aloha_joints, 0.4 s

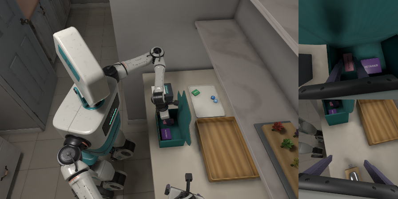R joints 77 42 -55 78 -88 101 -52, 544 -227 142, 3 36 -93, 100 -7 0, 128. L joints 93 48 -100 128 -110 85 100, 416 194 34, 28 9 -96, 31 -95 0, 43. Torso joints 306. Base. Camera 427 -440 1089, -13 58 -80, 97 23 1
[1.629, 0.843, -1.741, 2.230, -1.913, 1.491, 1.737, 0.34, 1.350, 0.741, -0.957, 1.359, -1.535, 1.761, -0.899, 1.00, 0.306, 0.000, 0.000, 0.000]

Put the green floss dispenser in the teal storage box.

[1.732, 0.856, -1.648, 2.231, -1.754, 1.577, 1.702, 0.34, 1.348, 0.742, -0.957, 1.361, -1.535, 1.759, -0.899, 1.00, 0.307, 0.000, 0.000, 0.000]
